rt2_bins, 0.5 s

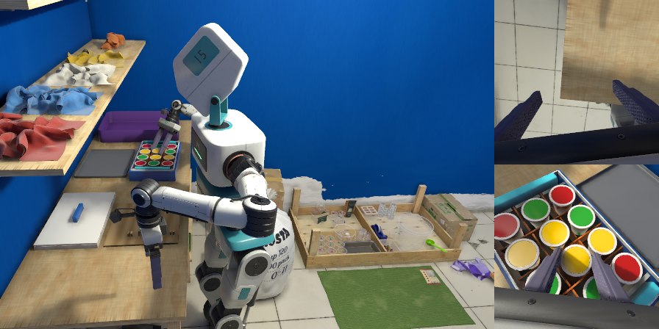R 210 -614 70, 53 28 -80, 47 -88 0, 55. L 380 349 162, 0 0 -100, 0 -100 0, 128. Base. Camera 462 1201 956, -35 -81 -47, -93 37 5

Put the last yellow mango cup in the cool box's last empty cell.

0 128 128 123 128 128 126 136 128 128 128 128 128 128 0 128 128 128
